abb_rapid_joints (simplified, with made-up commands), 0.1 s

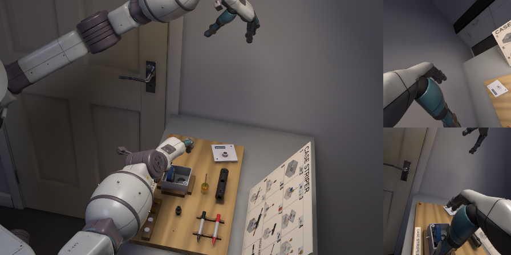R joints 141 53 -103 118 71 -29 44, 732 -24 134, 15 38 -91, 73 58 36, 119, tips 21 -13 152, 33 130 154, 9 130 155. L joints 149 12 -67 37 53 -105 9, 939 195 477, -16 34 -93, -99 -4 16, 119, tips 21 14 152, 30 -130 154, 6 -130 154. Torso joints 294. Base. Camera 548 -1090 1157, 17 76 -63, 98 -17 6
T_ROB_R: MoveAbsJ [140.9,52.8,-103.5,118.4,70.9,-28.9,44.1], v10, fine, tool0;
T_ROB_R: g_MoveTo 119.0;
T_ROB_R: Set_thumb [21.3,-13.3,152.0];
T_ROB_R: Set_index [33.4,129.9,153.6];
T_ROB_R: Set_middle [9.0,129.8,154.5];
T_ROB_L: MoveAbsJ [149.4,11.7,-66.7,37.4,52.9,-105.2,9.2], v10, fine, tool0;
T_ROB_L: g_MoveTo 119.0;
T_ROB_L: Set_thumb [21.4,13.5,151.9];
T_ROB_L: Set_index [29.9,-129.6,153.6];
T_ROB_L: Set_middle [5.8,-130.1,154.5];
Set_torso [293.9];
Set_base [0.0,0.0,0.0];

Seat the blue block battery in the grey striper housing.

T_ROB_R: MoveAbsJ [140.4,52.9,-102.8,118.8,68.6,-30.0,47.8], v30, fine, tool0;
T_ROB_R: g_MoveTo 118.6;
T_ROB_R: Set_thumb [21.3,-10.4,152.6];
T_ROB_R: Set_index [33.5,127.4,154.1];
T_ROB_R: Set_middle [9.0,128.9,154.5];
Set_base [0.1,0.0,0.0];
